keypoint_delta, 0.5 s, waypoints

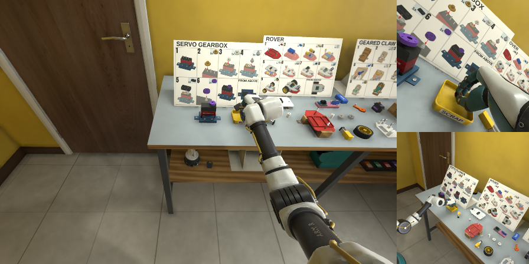R 231 514 665, -6 94 35, -1 -35 94, 4, tips 15 36 124, 24 54 126, 7 55 124, -10 41 61, -21 40 55. Base. Head -22 38. Camera 1353, 3 70 71, 100 -4 0

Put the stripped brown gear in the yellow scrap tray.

R500516500501502494501497508t500496500i500505500m500505500r500500501l500500501 B500500500
